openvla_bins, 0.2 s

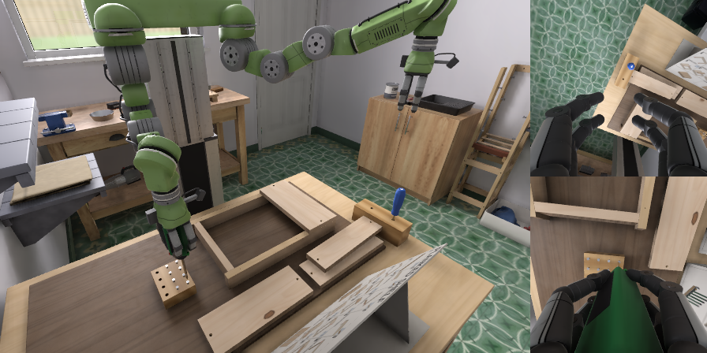R -219 176 691, 1 86 52, 67 38 -64, 19, tips 19 -17 145, 18 18 146, -18 17 146, -18 -17 146. L 435 -219 822, 1 86 51, -51 45 -74, 42, tips 18 29 147, 18 -29 147, -18 -29 146, -18 28 146. Base. Camera 700, -1 -86 -52

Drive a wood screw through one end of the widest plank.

127 133 130 128 128 128 9 128 128 128 128 128 128 128 128 128 128 128 128 128 128 128 128 128 128 85 128 128 128 128 128 128 128 128 128 128 128 128 128 128 128
